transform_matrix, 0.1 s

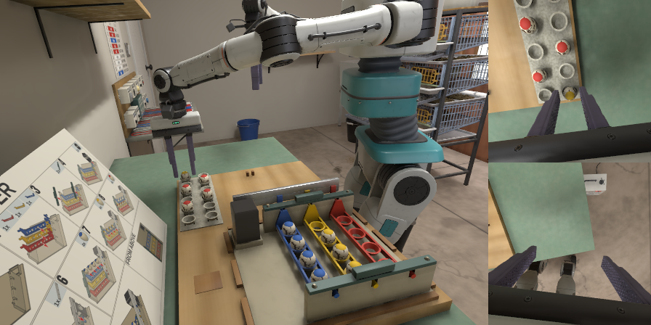R 430 -95 247, 0 0 -100, 0 -100 0, 128. L 620 266 59, 0 0 -100, 94 35 0, 39. Base. Camera 323 987 396, 15 -91 -39, -99 -13 -7
right matrix: 1.000 0.000 0.000 0.430 0.000 -1.000 0.000 -0.095 0.000 0.000 -1.000 0.247; gripper: 0.128
left matrix: -0.346 0.938 -0.003 0.620 0.938 0.346 -0.001 0.266 0.000 -0.003 -1.000 0.059; gripper: 0.039
base: 0.000 0.000 0.000

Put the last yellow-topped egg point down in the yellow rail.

left matrix: -0.346 0.938 -0.002 0.620 0.938 0.346 -0.001 0.266 0.000 -0.002 -1.000 0.053
